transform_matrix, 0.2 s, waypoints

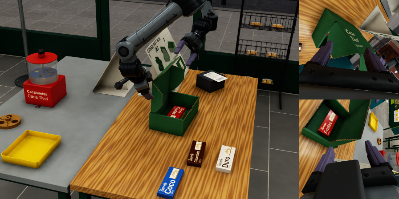R 187 78 252, 48 66 -58, 67 15 73, 80. L 351 375 227, -30 -64 -71, 22 -77 60, 80. Base. Camera 327 1838 948, 1 -88 -47, -100 -2 2
right matrix: -0.569 0.666 0.483 0.187 0.737 0.151 0.659 0.078 0.366 0.730 -0.577 0.252; gripper: 0.080
left matrix: 0.928 0.218 -0.303 0.351 -0.027 -0.771 -0.636 0.375 -0.373 0.598 -0.709 0.227; gripper: 0.080
base: 0.000 0.000 0.000

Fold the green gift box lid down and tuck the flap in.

right matrix: -0.593 0.720 0.360 0.196 0.715 0.266 0.647 0.069 0.370 0.641 -0.672 0.246
left matrix: 0.928 0.217 -0.303 0.351 -0.027 -0.771 -0.636 0.375 -0.372 0.598 -0.709 0.227
